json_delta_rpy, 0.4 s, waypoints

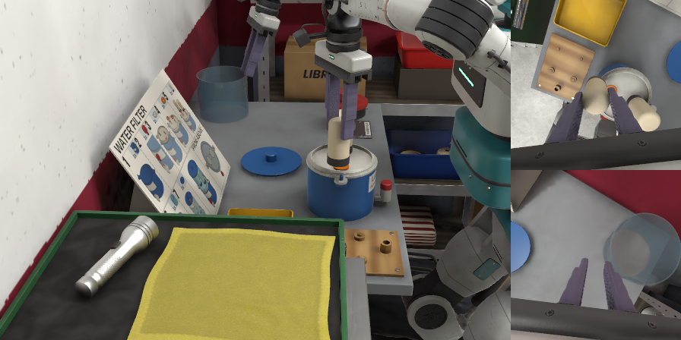R 605 -485 944, 32 10 -94, 30 -95 0, 28. L 404 57 1007, 0 0 -100, 45 -89 0, 43. Base. Camera 539 1204 1535, 3 -88 -47, -100 -2 -3

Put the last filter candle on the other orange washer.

{"right": {"position": {"x": -0.1, "y": 0.1, "z": 0.4}}, "left": {"position": {"x": -12.0, "y": -43.8, "z": -7.0}, "rotation": {"roll": -0.1, "pitch": 0.0, "yaw": 21.3}, "grip": 0.30}, "base": {"forward": -0.1, "left": 0.0, "turn_left": 0.0}}
